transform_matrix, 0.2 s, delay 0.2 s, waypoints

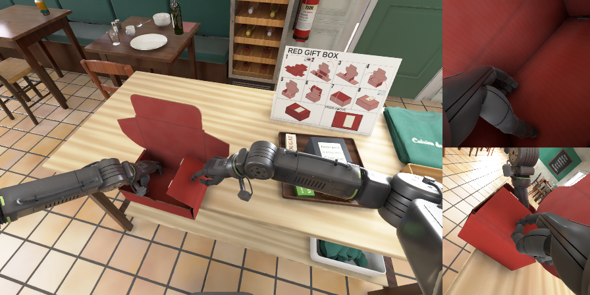R 434 28 880, 6 16 -99, 34 93 17, 0, tips 28 66 80, 24 95 101, 5 33 54, -8 32 49, -18 31 46. L 494 233 794, 2 0 -100, -91 40 -2, 68, tips 12 2 104, 17 -78 105, 3 -79 105, -10 -79 102, -23 -80 90. Base. Head 0 50. Camera 123 -2 1418, 64 0 -77, 0 -100 0
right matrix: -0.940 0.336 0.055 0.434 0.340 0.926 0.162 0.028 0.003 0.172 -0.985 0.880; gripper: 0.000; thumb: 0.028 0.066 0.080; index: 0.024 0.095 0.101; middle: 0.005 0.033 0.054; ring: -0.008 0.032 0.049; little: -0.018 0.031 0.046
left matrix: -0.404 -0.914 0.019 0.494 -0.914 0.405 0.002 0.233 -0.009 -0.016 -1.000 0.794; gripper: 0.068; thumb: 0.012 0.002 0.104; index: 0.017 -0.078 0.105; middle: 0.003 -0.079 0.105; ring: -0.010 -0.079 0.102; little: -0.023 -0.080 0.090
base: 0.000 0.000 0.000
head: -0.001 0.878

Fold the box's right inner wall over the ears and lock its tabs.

right matrix: -0.946 0.325 0.010 0.441 0.325 0.945 0.040 0.045 0.004 0.041 -0.999 0.884; thumb: 0.027 0.066 0.080; index: 0.024 0.094 0.101; ring: -0.008 0.031 0.050; little: -0.019 0.031 0.046
left matrix: -0.398 -0.917 0.035 0.495 -0.917 0.398 -0.011 0.235 -0.004 -0.036 -0.999 0.779; gripper: 0.054; thumb: 0.018 -0.021 0.105; index: 0.018 -0.078 0.105; middle: 0.004 -0.074 0.107; little: -0.023 -0.079 0.090
